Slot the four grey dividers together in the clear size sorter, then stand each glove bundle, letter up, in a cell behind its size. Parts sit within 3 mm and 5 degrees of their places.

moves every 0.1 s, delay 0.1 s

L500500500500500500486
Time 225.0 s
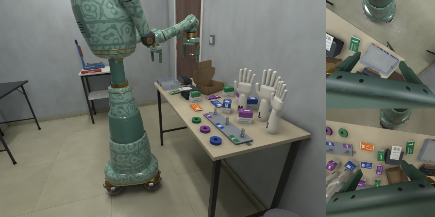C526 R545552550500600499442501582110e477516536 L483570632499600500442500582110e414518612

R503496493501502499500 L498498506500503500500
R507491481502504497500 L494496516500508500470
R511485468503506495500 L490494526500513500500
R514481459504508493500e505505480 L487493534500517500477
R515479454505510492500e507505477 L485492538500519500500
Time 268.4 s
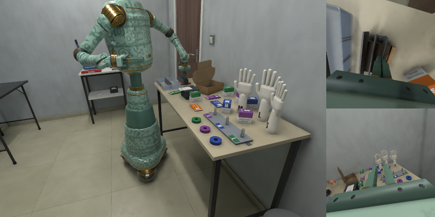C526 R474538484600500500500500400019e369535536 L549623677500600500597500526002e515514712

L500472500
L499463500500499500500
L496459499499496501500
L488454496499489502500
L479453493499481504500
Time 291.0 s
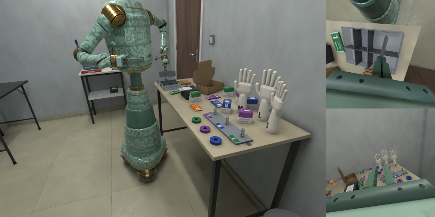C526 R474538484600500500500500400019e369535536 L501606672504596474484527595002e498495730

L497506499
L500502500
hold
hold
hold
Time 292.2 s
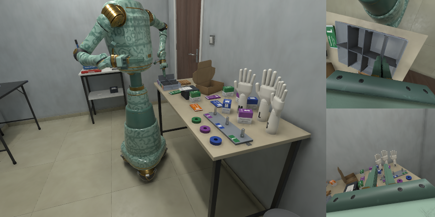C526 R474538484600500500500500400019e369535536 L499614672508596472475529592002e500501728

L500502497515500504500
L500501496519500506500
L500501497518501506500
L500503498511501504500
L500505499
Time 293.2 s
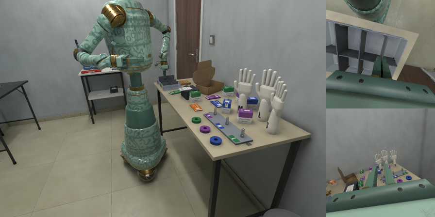C526 R474538484600500500500500400019e369535536 L499617671501600500474500597002e508509720

L500519500
L500517501
L499514501
L499511501
L499507501
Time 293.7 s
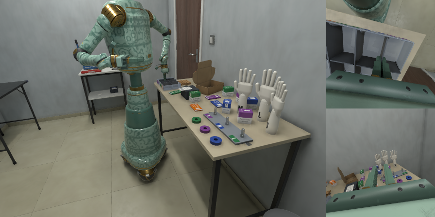C526 R474538484600500500500500400019e369535536 L499624671501600500474500597002e508514717

hold
hold
L499504501500500500512
L499498501
L500484500
L501469501e499479511
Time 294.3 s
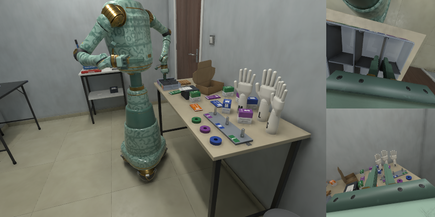C526 R474538484600500500500500400019e369535536 L499624671501600500474500597014e508514717

L507463503500500499500
L516464507501500498500
L536473515502500495500
L554482522502500492515
L564491526502499490500
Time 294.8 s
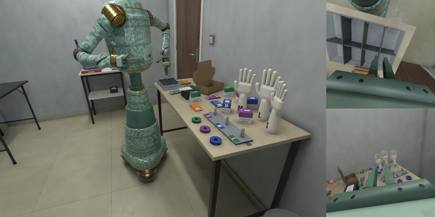C526 R474538484600500500500500400019e369535536 L507608674505600502474500597014e506501724

L567497527503499489523
L567499528503499489500
L566499528503499490508
L567498528503500489500
L566499527503500489507
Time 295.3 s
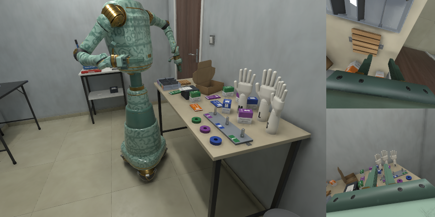C526 R474538484600500500500500400019e369535536 L542606689523597506472500596046e506497726

L566499527503499489500e515504489
L566499527503499489507
L565499526504499490500
L559501525503499491503
L546504519502500492500
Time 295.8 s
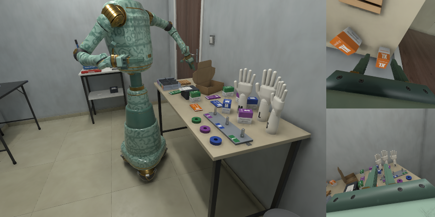C526 R474538484600500500500500400019e368535536 L577605703540591512471500596060e513500719

L531507513502500494500
L515506506
L504503501
hold
hold
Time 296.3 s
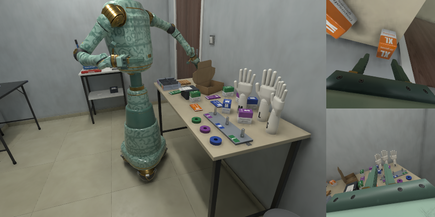C526 R474538484600500500500500400019e368535536 L592607709548587514471500596063e519505713

L500501500
hold
hold
hold
L498503506
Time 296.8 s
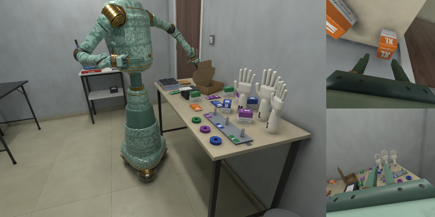C526 R474538484600500500500500400019e369535536 L592608709548587514471500596063e519506712

L498508511
L499514508
L500518503
L499518500
L499514500
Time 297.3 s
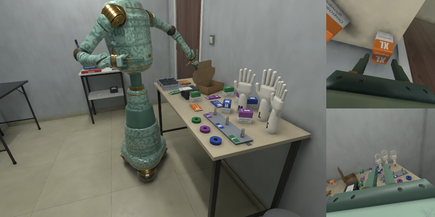C526 R474538484600500500500500400019e368535536 L591613712548587514471500596063e519509710

L500507500
L500502500
hold
hold
L500499500500500500485
hold
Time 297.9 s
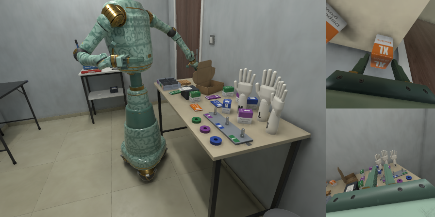C526 R474538484600500500500500400019e369535536 L591617712548587514471500596063e520513707

hold
hold
L500499500
L500494500
L500486500
L499473499e496478516
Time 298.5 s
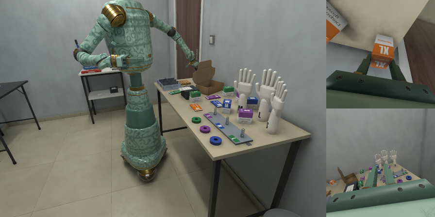C526 R474538484600500500500500400019e368535536 L591616712548587514471500596050e520512708

L495462495e492471522
L485456484
L474457472500501500500
L464471461
L458487453
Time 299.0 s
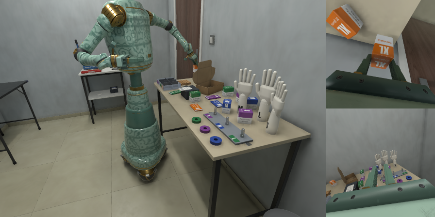C526 R474538484600500500500500400019e369535536 L583596704548587514472500596050e513498720

L455497450
L454500449
L453501449500501500500e507509493
L454500449
L454500450
